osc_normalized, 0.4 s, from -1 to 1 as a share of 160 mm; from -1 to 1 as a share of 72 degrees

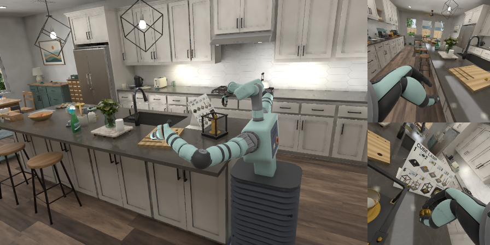R 446 -571 252, 0 0 -100, 81 -59 0, 12, tips 12 26 104, 20 50 105, 5 51 105. L 562 299 250, 18 -74 -64, -97 -23 0, 13, tips 13 -21 104, 13 -58 106, 6 -37 62. Base. Camera -251 1393 786, 47 -82 -31, -87 -48 -6

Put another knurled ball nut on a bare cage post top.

[0.388, 0.431, -0.005, 0.001, 0.001, 0.223, 1.00, 0.000, 0.000, 0.000, 0.000, 0.000, 0.000, 0.000, 0.000, 0.000, 0.000, 0.000, 0.000, 0.000, 0.000, 0.000, 0.67, 0.000, 0.000, 0.000, 0.000, 0.000, 0.000, 0.000, 0.000, 0.000, 0.000, 0.000, 0.000]
